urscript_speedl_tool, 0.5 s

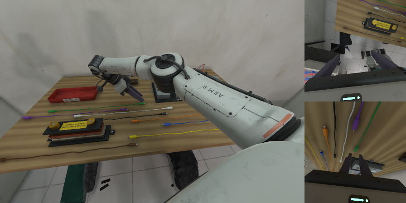R -66 385 467, 57 80 19, -31 0 95, 30. L -449 153 60, 0 100 0, 88 0 48, 128. Base. Head -29 42. Camera 440, 0 66 75, 100 0 0

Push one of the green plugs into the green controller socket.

speedl(in_tool([0.040, 0.005, 0.052, 0.00, 0.00, 0.00]), a=5) # right
rq_move(196) # right
speedl(in_tool([0.000, 0.000, 0.000, 0.00, 0.00, 0.00]), a=5) # left
rq_move(0) # left
set_base([0.000, 0.000, 0.000])
set_head([0.00, 0.00])
